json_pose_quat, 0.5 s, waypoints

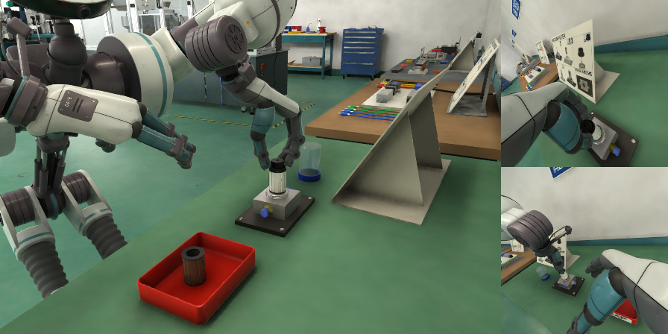R 505 -43 202, -31 65 -70, 90 43 0, 119, tips 22 -14 152, 30 130 154, 6 130 154. L 564 215 125, 1 -3 -100, -25 -97 3, 29, tips 21 -33 153, 33 -83 155, 9 -83 154. Camera 1020 -345 393, -64 68 -37, 73 68 -2
{"right": {"position": [0.505, -0.043, 0.202], "rotation": [0.330, -0.489, -0.780, -0.208], "gripper": 0.119, "thumb": [0.022, -0.014, 0.152], "index": [0.030, 0.130, 0.154], "middle": [0.006, 0.130, 0.154]}, "left": {"position": [0.564, 0.215, 0.125], "rotation": [0.014, 0.992, -0.127, 0.005], "gripper": 0.029, "thumb": [0.021, -0.033, 0.153], "index": [0.033, -0.083, 0.155], "middle": [0.009, -0.083, 0.154]}}

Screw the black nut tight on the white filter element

{"right": {"rotation": [0.330, -0.489, -0.780, -0.209], "thumb": [0.022, -0.013, 0.152]}, "left": {"position": [0.562, 0.215, 0.125], "rotation": [0.002, 0.999, 0.035, 0.000], "gripper": 0.018, "thumb": [0.021, -0.040, 0.153], "index": [0.033, -0.080, 0.154], "middle": [0.009, -0.076, 0.154]}}
